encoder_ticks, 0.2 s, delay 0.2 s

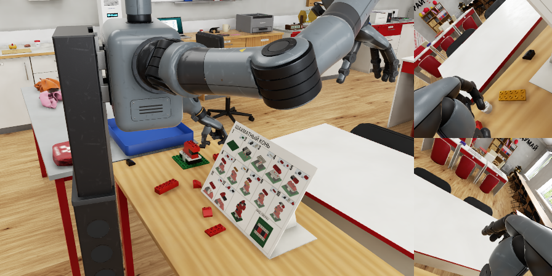R joints 61 85 -34 105 -100 80 -144, 552 -243 534, 1 0 -100, 100 0 1, 96, tips 17 -13 122, 29 106 123, 6 107 125, -18 107 121. L joints 7 94 -72 118 -26 -27 116, 369 348 112, -1 0 -100, -100 2 1, 16, tips 17 -23 108, 26 -69 109, 6 -44 75, -13 -40 66. Torso joints 769. Base. Camera -75 -977 760, 27 87 -40, 96 -30 0
2741,3018,1663,3247,912,2961,405,96,17,-13,122,29,106,123,6,107,125,-18,107,121,2130,3120,1230,3395,1751,1737,3367,16,17,-23,108,26,-69,109,6,-44,75,-13,-40,66,769,0,0,2048

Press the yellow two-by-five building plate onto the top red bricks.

2739,3021,1664,3249,913,2958,406,96,17,-13,122,29,106,124,6,107,125,-18,107,121,2299,2936,1146,3188,1845,1881,3138,12,17,-25,108,26,-66,109,6,-43,75,-13,-40,66,770,0,0,2048
